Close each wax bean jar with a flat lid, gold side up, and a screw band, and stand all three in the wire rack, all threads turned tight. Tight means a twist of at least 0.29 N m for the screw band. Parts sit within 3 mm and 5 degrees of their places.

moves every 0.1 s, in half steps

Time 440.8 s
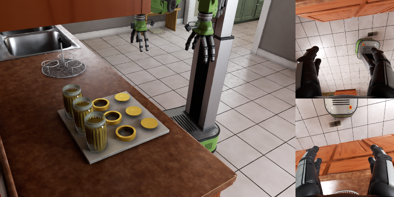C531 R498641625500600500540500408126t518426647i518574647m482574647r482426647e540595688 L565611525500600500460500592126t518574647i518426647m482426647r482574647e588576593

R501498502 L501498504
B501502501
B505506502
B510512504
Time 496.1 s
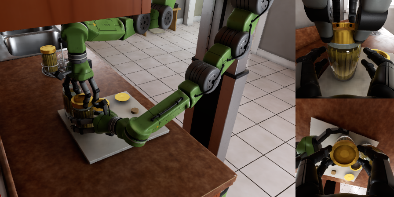C531 R449627449500600500421500561058t520463646i518537646m482537646r482462646e494573511 L449646449422521559560500580092t518554646i518446647m482446647r482554647e555604457

R503502503500550500500i501466490m501464489r501535489 Lt500489500i500511500m500511500r500488500
R503502503500584500500i501465490m501464489r501535490 Lt500490500i500513500m500512500r500488500
R503504503500608500500i501465490m501464489r501535490 Lt500493500i500513500m500513500r500488500
R503502503500622500500i501465490m501464489r501535490 Lt500496500i500499500m500499500r500495500
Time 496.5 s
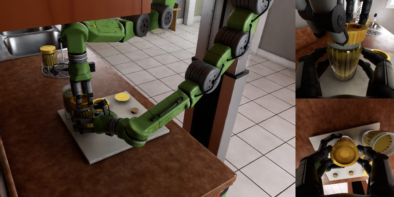C531 R449627449500600500472500596058t520463646i518537646m482537646r482462646e494575511 L449645449422521559560500580071t518543646i518456647m482454647r482543647e555604457

R503502503501624498500i502466490m501464489r502535490 L503498503t500496500i500498500m500498500r500501500
R503502503501624498500i502466490m502464489r502535490 Lt500504500i500503500m500503500r500497500
R503502503500624500500i502465490m502464489r502535489 Lt500494500i500522498m500522498r500482498
R503502503500624500500i502465490m502464489r502535489 Lt500482497i500536493m500537493r500466492
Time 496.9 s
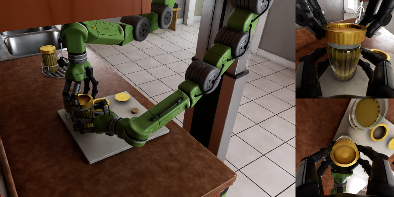C531 R449627449500600500557500582058t520463646i518537646m482537646r482462646e493580511 L449645449422521559560500580069t518542647i518457647m482455647r482542647e555604457

R503502503500624500500i502465490m502464489r502535489 Lt500472494i500546486m500546487r500455486
R501502502500624500500i502465490m502464489r502535490
R501502502500624500500i502465490m502464489r502535490 Li500544487r500455486
R501502502501624498500i502465490m502464489r502535490
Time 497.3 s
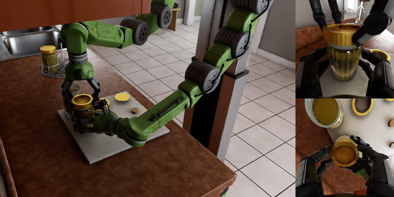C531 R449627449500600499600500509058t520463646i518537646m482537646r482462646e493584510 L449645449422521559560500580066t518540646i518458647m482456646r482541646e555604457

R501502502501624498500i502466490m502464489r502535490
R501502502500624500500i502465490m502464489r502535490
R501502502500624500500i502465490m502464489r502535490
R501502502500624500500i502465490m502464489r502535490
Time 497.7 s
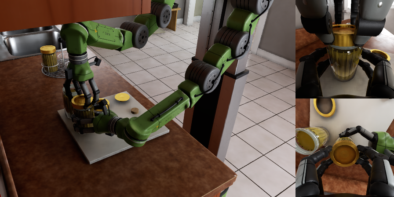C531 R449628449500600499570500429058t520463646i518537646m482537646r482462646e493587509 L449645449422521559560500580066t518540646i518458647m482456646r482541646e555604457

R501502502501624498500t498524494i502465490m502464489r502535490
R501502502500624500500i502466490m502464489r502535490
R501502504500624500500i502466490m502464489r502535489
R501502504500624500500t499524494i502465490m502464489r502536489
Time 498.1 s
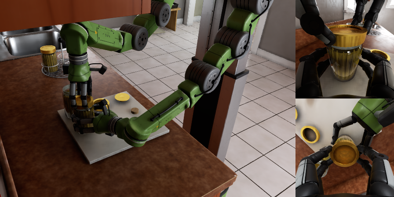C531 R449628449500600500489500401058t519463646i518537646m482537646r482462646e492589509 L449645449422521559560500580066t518540646i518458647m482456646r482541646e555604457

R501502502500624500500i502465489m502464488r502536489
R501502502500624500500i502465489m502464488r502536489
R501502504500620500500i502465489m502464488r502536489
R501502504500598500500t499525494i502465490m502464489r502536489
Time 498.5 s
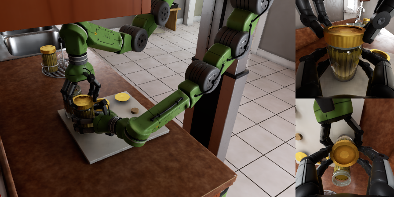C531 R449628449500600500418500443058t519463646i518537646m482537646r482462646e492590508 L449645449422521559560500580066t518540646i518458647m482456646r482541646e555604457

R501500504500574500500i502465490m502463489r502536489
R501500504500540500500i502465490m502463489r502536489
Ri502465490m502464489r502536489
R503500505500502500500i502465490m502464489r502536489
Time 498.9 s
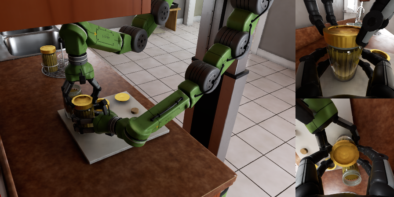C531 R449628449500600500406500465058t519463646i518537646m482537646r482462646e492590508 L449645449422521559561500580066t518540646i518458647m482456646r482541646e555604457

Ri502465490m502464489r502536489
Ri502465490m502464489r502536489
Rt499519496i502473494m502472493r502528493
Rt500506499i501491499m501490499r501510499
R501498502t500499500i500501500m500501500r500499500
R501498502500496500500t500499500i500501500m500501500r500499500
R503498505500488500500t500499500i500502500m500502500r500499500
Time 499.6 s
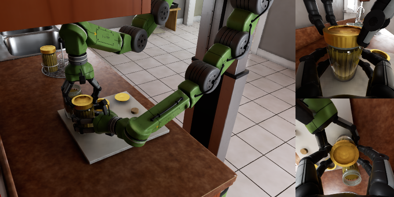C531 R449628448500600500406500465062t519460646i518539646m482539646r482460646e492590508 L449645449422521559561500580066t518540646i518458647m482456646r482541646e555604457

R503498505500470500500t500499500i500502500m500502500r500499500
R501498502500450500500t500495500i500505500m500505500r500495500
R501498502500422500500t499494500i500506500m500506500
R503496503500400500500i500504500
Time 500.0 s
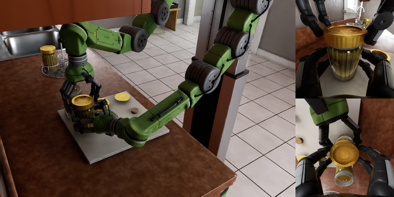C531 R449628449500600500424500435071t519456646i518543646m482543646r482456646e492590508 L449645449422521559560500580066t518540646i518458647m482456646r482541646e555604457

R503496503498390499500t500499500m500502500r500499500
R503498503498388499500
R501498504500386500500
R503498503499386502500
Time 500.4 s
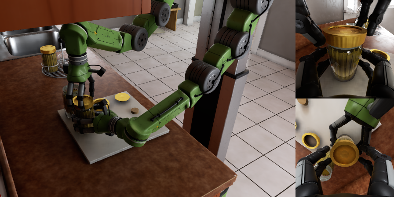C531 R449628449500600500493500400074t519455646i518545646m482545646r482455646e492589509 L449645449422521559560500580066t518540646i518458647m482456646r482541646e555604457

R501496502499386502500
R503498503500388500500
R501496502500388500500
R503498503500386500500
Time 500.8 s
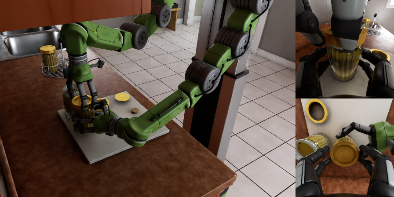C531 R449628449500600500567500426074t519455646i518545646m482545646r482455646e492587509 L449645449422521559560500580066t518540646i518458647m482456646r482541646e555604457

R501498502500386500500
R503498503500390500500
R501498502500410500500
R503498503500434500500
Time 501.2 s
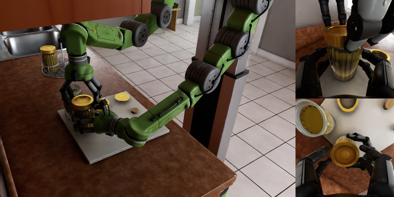C531 R449628449501600500600499492074t519455646i518545646m482545646r482455646e493585510 L449645449422521559560500580066t518540646i518458647m482456646r482541646e555604457

R501496502499464502500
hold
R501498502500498500500
hold
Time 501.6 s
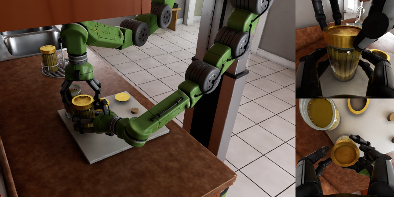C531 R449628449500600500600500509074t519455646i518545646m482545646r482455646e493584510 L449645449422521559560500580066t518540646i518458647m482456646r482541646e555604457

hold
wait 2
R503496503
R505496504
hold
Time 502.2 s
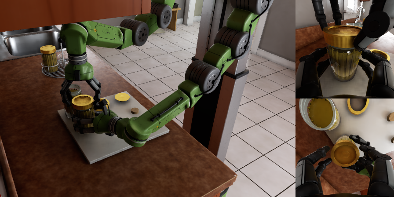C531 R449628449500600500600500509074t519455646i518545646m482545646r482455646e493584510 L449645449422521559560500580066t518540646i518458647m482456646r482541646e555604457

hold
hold
Rt500506500i500494500m500494500r500506500
Rt500512500i500488500m500488500r500512500
Rt500504500i500493500m500494500r500506500
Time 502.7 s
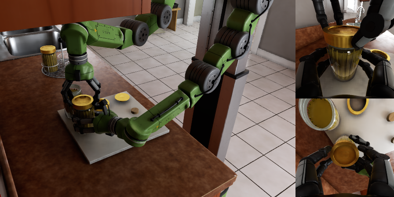C531 R449628449500600500600500509062t519461646i518539646m482540646r482460646e493584510 L449645449422521559560500580066t518540646i518458647m482456646r482541646e555604457

Rt500512498i500482497m500481497r500519497
Rt500522495i500468492m500467492r500533492
Rt500529492i500460487m500459487r500541486
R501498502500512500500r500540487
R501498502500534500500t499527493m500461488
R501498502500562500500t499526493i500462488m500462488
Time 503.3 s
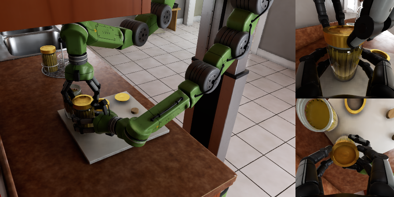C531 R449628449500600500600500498058t520463646i518537646m482538646r482462646e493585510 L449645449422521559561500580066t518540646i518458647m482456646r482541646e555604457

R501498502500588500500i500463488m500463488r500538488
R501498502499606502500t499525493
R501498502499612502500
R501498502500612500500
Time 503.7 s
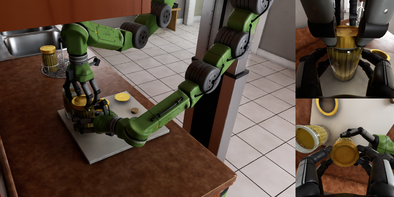C531 R449628449500600500575500434058t519463646i518537646m482538646r482462646e493587509 L449645449422521559561500580066t518540646i518458647m482456646r482541646e555604457

R501498502500612500500t499525494i500464489m500463489r500537489
R501498502500612500500
R501500502500612500500
R501500504500612500500
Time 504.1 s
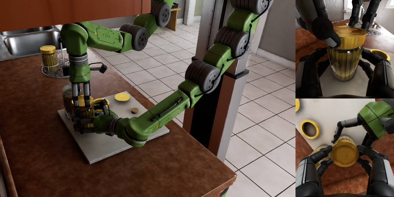C531 R449628449500600500506500400058t519463646i518537646m482538646r482462646e492589509 L449645449422521559561500580066t518540646i518458647m482456646r482541646e555604457

R501500504500612500500
R501500504500612500500
R501500504500612500500
R501500504502600501500
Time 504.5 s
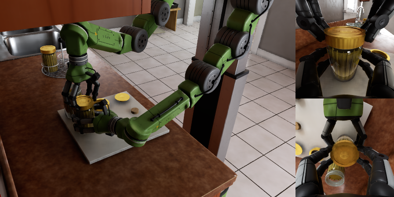C531 R449629449500600500432500426058t519463646i518537646m482538646r482462646e492591509 L449645449422521559561500580066t518540646i518458647m482456646r482541646e555604457

R501498504500578500500
R501498504500552500500
hold
R501498504500510500500
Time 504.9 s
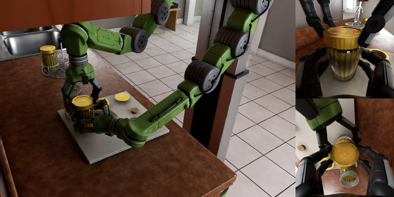C531 R449629449500600500410500456058t519463646i518537646m482538646r482462646e492591508 L450645449423521561562500578066t518539646i518457647m482456647r482540646e554604456

hold
hold
R501498504500500500500 Lt500488498i500524496m500524497r500477496
R501498504500494500500 L504498501t501500500i500500501m500500501r500499500
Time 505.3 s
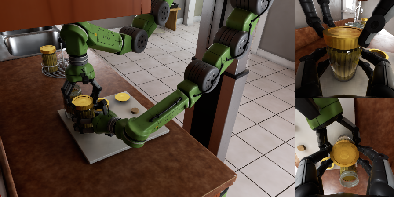C531 R449629449500600500411500455058t519463646i518537646m482538646r482462646e492591508 L450645449424521561563500578067t518540646i518457647m482455647r482541646e554603455

R503498505500492500500 L512496495t500501500i500499500m500499500r500501500
R503498505500490500500 L523492484t500502500i500499500m500499500r500501500
R501490504 L545486467t500502500i500499499m500499499r500502500
R503482505 L563482454t500501500i500499500m500498500r500502500
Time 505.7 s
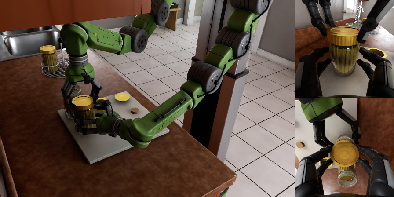C531 R449629449500600500414500450058t519463646i518537646m482537646r482462646e492591509 L454644445422521559561500579072t518543646i518454647m482454647r482542646e558605456

R509472513e503486505 L571480449t500509500i500493499m500492499r500509500e521504491
R518466524500502500500 L570478451t500512501i500489500m500489500r500512501
R524466538500504500500 L554482465i500492499m500492500
R528472548500504500500 L534490483t500505500i500496500m500497500r500506500
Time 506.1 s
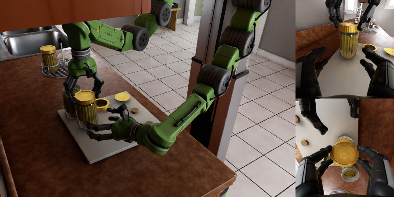C531 R452624453500600500413500451058t519463646i518537646m482537646r482462646e494589512 L467641435422521559560500580092t518553647i518445647m482444647r482553647e566606455

R528472556500506500500 L517492492m500501500
R529476566502506501500 L509496498
R527476579502508499500
R518478588501510498500
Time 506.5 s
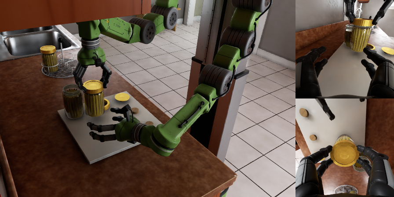C531 R457620466499600500411499455058t519463646i518537646m482537646r482462646e501585524 L469640434422521559560500580094t518555646i518445647m482445647r482555647e566606454

R505484593501510498500 L501498502
R487490596502510501500
R474492597502510501500
R461494599502510499500
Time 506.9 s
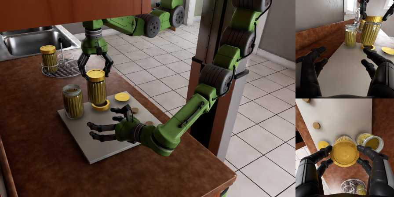C531 R455618485499600499408499462058t519463646i518537646m482537646r482462646e506584537 L469640434422521559561500580094t518555646i518445647m482445647r482555647e566606454

R455496599502510499500
R450498602502512501500
R448498604502512501500i501465489m501464489r501537489
R447496606502512501500e488488534 Le499500498
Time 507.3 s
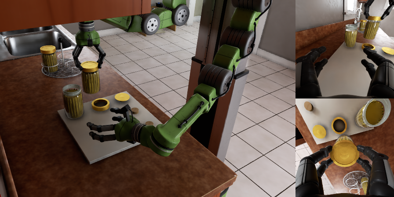C531 R445619505500600500405500469058t519463646i518537646m482537646r482462646e505584546 L469640434422521559561500580094t518555646i518445647m482445647r482555647e566606454

R447494606502510501500e487486532 Le499502498
R449492606500510500500e483488530 Le499502498
R450490609500512500500e480490527
R452488609502512501500e478488527 Le497498497
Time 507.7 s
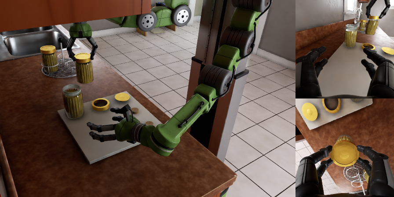C531 R434618527500600499403500477058t519463646i518537646m482537646r482462646e502582553 L469640434422521559560500580094t518555646i518445647m482445647r482555647e566606454

R456486610502512501500e473494528
R462484612502510501500e473494530
R467482615501510502500e478488533 Le499502498
R474482620501510502500e480484534
